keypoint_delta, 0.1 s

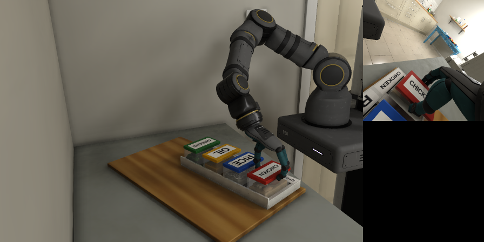R 196 387 698, 1 100 1, 64 0 -76, 53, tips 12 6 104, 17 71 105, 3 72 105. Base. Camera 467, -2 34 94, 100 5 0

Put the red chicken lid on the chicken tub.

R500502500498500503503500496t500498500i500502500m500502500
